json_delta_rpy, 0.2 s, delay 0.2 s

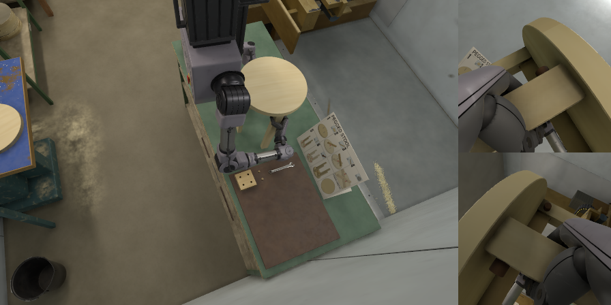R 307 -87 1242, -48 84 27, 87 48 7, 0, tips 14 37 120, 21 57 123, 5 44 120, -11 50 121, -31 60 109. L 307 129 1243, -48 -84 26, -88 48 -6, 0, tips 14 -37 119, 21 -56 122, 5 -46 120, -11 -53 122, -31 -59 109. Base. Camera -147 -738 2409, 14 38 -92, 97 -24 5

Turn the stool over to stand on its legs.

{"right": {"position": {"x": -0.6, "y": -0.1, "z": -9.5}, "rotation": {"roll": -0.1, "pitch": 1.0, "yaw": -0.2}, "thumb": {"thumb_x": 0.7, "thumb_y": 1.9, "thumb_z": -0.9}, "middle": {"middle_x": 0.0, "middle_y": 2.7, "middle_z": 1.8}, "little": {"little_x": -2.1, "little_y": 0.3, "little_z": 0.4}}, "left": {"position": {"x": -0.9, "y": -0.4, "z": -9.1}, "rotation": {"roll": 0.1, "pitch": 0.9, "yaw": 0.0}}}
